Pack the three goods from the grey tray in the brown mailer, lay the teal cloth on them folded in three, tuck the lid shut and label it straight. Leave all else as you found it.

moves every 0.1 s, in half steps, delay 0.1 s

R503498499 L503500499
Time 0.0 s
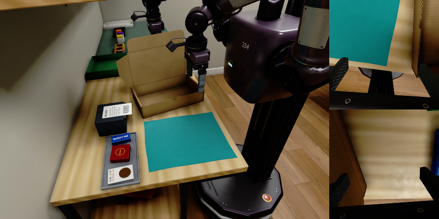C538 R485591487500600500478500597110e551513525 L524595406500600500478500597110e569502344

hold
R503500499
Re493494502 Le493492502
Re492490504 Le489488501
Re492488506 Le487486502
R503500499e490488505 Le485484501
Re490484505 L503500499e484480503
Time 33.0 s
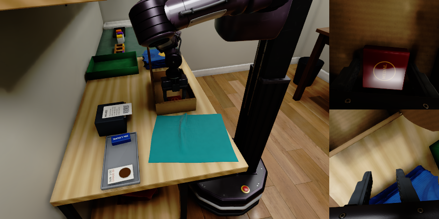C538 R496606506474597495407477527037e542514573 L506636434500600500599500514074e494531370

L502424494e499452491
L503414484e503444476
L510430455
L516456423500500500503
L513476406
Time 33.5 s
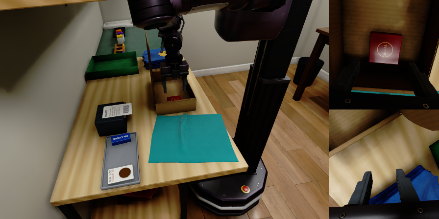C538 R496606506474597495407477527037e542514573 L507616427500600500599500514074e498517357

L509490400500500500509
L500496399
L492498401498500499506
L480498403e584488422
L470500409500498500503e578490439
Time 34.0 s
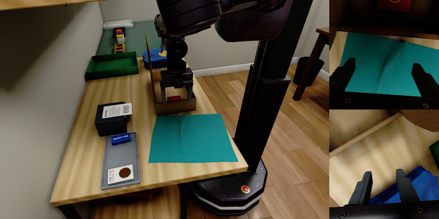C538 R496606506474597495407477527037e543514573 L507614402499600500599500514089e514515335

L452504420
L434508431
L419512451
L409514471
L405516480
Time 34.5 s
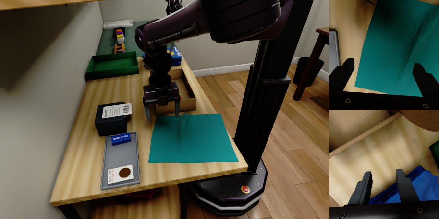C538 R496606506474597495407477527037e542514573 L491616382500600501599500515092e527514325

L405516482497498501500e448500538
L408516485e447498542
L413514485
L431512486
L452508491
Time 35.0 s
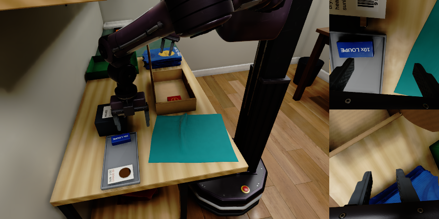C538 R496606506474597495407477527037e542514573 L465620377500600500599500515092e514515335

L477502495
hold
hold
hold
L500520506502498501500
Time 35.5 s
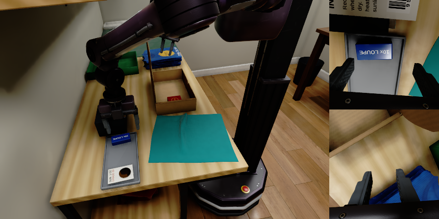C538 R496606506474597495407477527037e543514573 L458622376500600500599500515092e511516338

L498540512502496501500
L498546512
L499542510500498500500
L503536505
L502530501
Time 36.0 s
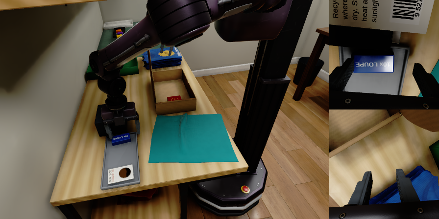C538 R496606506474597495407477527037e542514573 L457631378500600500598500518092e508521341

L504526499501500498496
hold
hold
hold
L511522499503502490496
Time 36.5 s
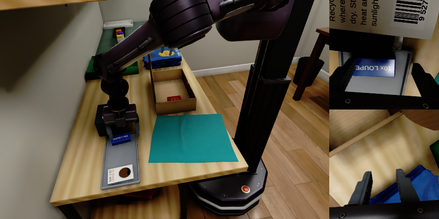C538 R497606506474597495407477527037e542514573 L456633378496600499598504518087e508522341

hold
L515522500501502490496
Le486506517
L516522501504502489496
hold
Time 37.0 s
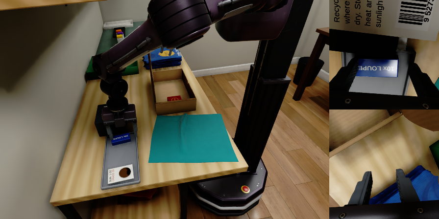C538 R497606506474597495407477527037e542514573 L455633378495600499598505518076e508522342

hold
hold
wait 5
L515498499
L511474497502498488505
L490456493502488494500
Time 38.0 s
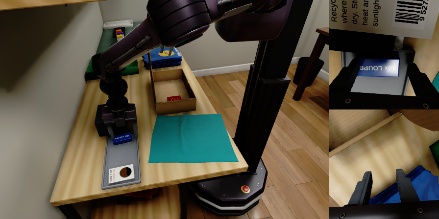C538 R496606506475597495407477527037e542514573 L456631378498600500598502519075e508521341

L478452491501482496500
L485470493501486498500
hold
L503498499
hold
hold
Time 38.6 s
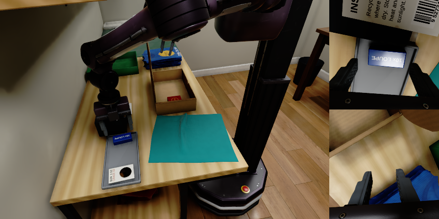C538 R496606506474597495407477527037e543514573 L453624377500600500596500528081e508518342

L503500499
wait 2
L506516500
L508532501
L508536501498500499500
L504530501
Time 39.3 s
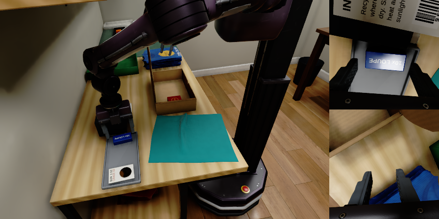C538 R496606506474597495407477527037e543514573 L453629377500600500596500528081e508520342

L504528501e489508515
L504524499e492506512
L502514501e496512507
Le496508505
hold
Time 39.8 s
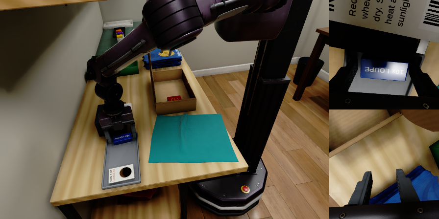C538 R496606506474597495407477527037e543514573 L454635377500600500596500528081e506523344

L503498499500500500497
hold
hold
hold
L502498501500500500497
hold
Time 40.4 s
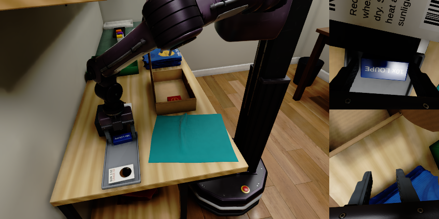C538 R496606506474597495407477527037e542514573 L454635377500600500596500528078e506523344

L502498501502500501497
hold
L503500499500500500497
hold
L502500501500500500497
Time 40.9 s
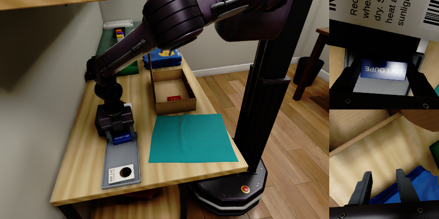C538 R496606506474597495407477527037e542514573 L454635377500600500596500528070e506523344

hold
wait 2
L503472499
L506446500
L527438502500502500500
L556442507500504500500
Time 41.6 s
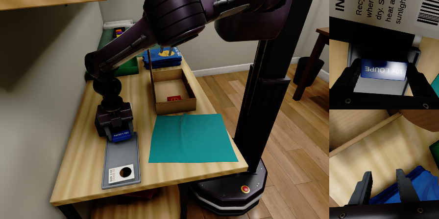C538 R496606506475597495407477527037e542514573 L454629377500600500596500528069e507520342

L580456511500506500500
L595474511500506500500e541482463
L601482513500506500500
L603480514500506500500
L602480516500508500500
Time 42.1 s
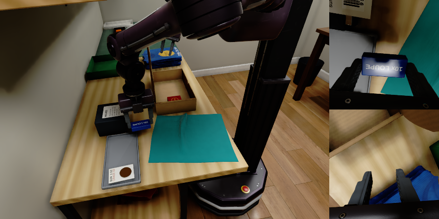C538 R496606506474597495407477527037e543514573 L476619380499600500597501523069e519515331

L600482523501508498500
L590484539501508498500
L580486557500506500500e478496516
L559492578498504499500
L538498592
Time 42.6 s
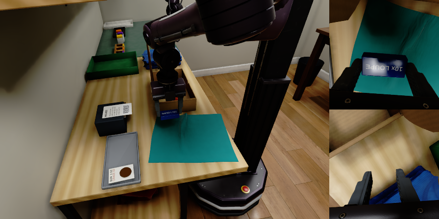C538 R497606506474597496407477527037e542514573 L503614391499600500599501516069e521515329

L525502600501502498500
L515502604
L508502601502502501500e421508603
L501504601e433508605
L495504601e446512604
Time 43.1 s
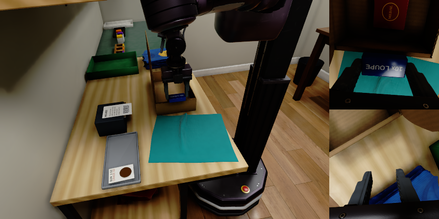C538 R496606506474597495407477527037e542514573 L508615419499600499599501514069e498517356

L489504601e460514600
L485504600e468506601
L485504600e477486606
L485504600e486490605
L486504598e494504597
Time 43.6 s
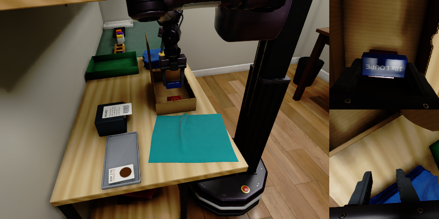C538 R496606506474597495407477527037e542514573 L504616445500600500599500514069e491517380

L486504596e503514591
L486502590e504512587
L490502570e507508569
L493502548
L497500522
